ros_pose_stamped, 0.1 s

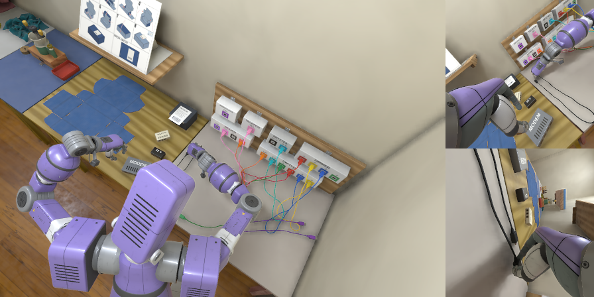R 678 -86 27, 66 -21 -72, 31 95 0, 4, tips 15 33 124, 16 60 125, 7 44 65, -10 42 57. L 459 220 264, 0 -1 -100, -82 57 0, 15, tips 15 -25 124, 15 -68 125, 6 -43 75, -10 -40 67. Base. Camera -22 -173 1251, 51 -3 -86, 11 -99 10
right_pose: {position: {x: 0.6782, y: -0.0859, z: 0.0271}, orientation: {x: 0.144, y: 0.916, z: -0.058, w: 0.371}}
right_gripper: {position: 0.0038}
right_thumb: {thumb_x: 0.0150, thumb_y: 0.0333, thumb_z: 0.1238}
right_index: {index_x: 0.0157, index_y: 0.0601, index_z: 0.1251}
right_middle: {middle_x: 0.0068, middle_y: 0.0441, middle_z: 0.0649}
right_ring: {ring_x: -0.0101, ring_y: 0.0422, ring_z: 0.0575}
left_pose: {position: {x: 0.4588, y: 0.2196, z: 0.2638}, orientation: {x: 0.462, y: -0.887, z: 0.003, w: 0.001}}
left_gripper: {position: 0.0154}
left_thumb: {thumb_x: 0.0150, thumb_y: -0.0253, thumb_z: 0.1244}
left_index: {index_x: 0.0151, index_y: -0.0680, index_z: 0.1253}
left_middle: {middle_x: 0.0062, middle_y: -0.0433, middle_z: 0.0745}
left_ring: {ring_x: -0.0100, ring_y: -0.0401, ring_z: 0.0665}
base: {forward: 0.0000, left: 0.0000, turn_left: 0.000}

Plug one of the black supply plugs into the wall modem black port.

right_pose: {position: {x: 0.6783, y: -0.0854, z: 0.0505}, orientation: {x: 0.144, y: 0.916, z: -0.058, w: 0.370}}
right_gripper: {position: 0.0000}
right_thumb: {thumb_x: 0.0159, thumb_y: 0.0397, thumb_z: 0.1219}
right_index: {index_x: 0.0166, index_y: 0.0539, index_z: 0.1232}
right_middle: {middle_x: 0.0067, middle_y: 0.0441, middle_z: 0.0648}
right_ring: {ring_x: -0.0101, ring_y: 0.0415, ring_z: 0.0581}
left_pose: {position: {x: 0.4588, y: 0.2197, z: 0.2639}, orientation: {x: 0.462, y: -0.887, z: 0.003, w: 0.001}}
left_gripper: {position: 0.0157}
left_thumb: {thumb_x: 0.0152, thumb_y: -0.0246, thumb_z: 0.1247}
left_index: {index_x: 0.0156, index_y: -0.0683, index_z: 0.1258}
left_middle: {middle_x: 0.0061, middle_y: -0.0431, middle_z: 0.0745}
left_ring: {ring_x: -0.0100, ring_y: -0.0400, ring_z: 0.0666}
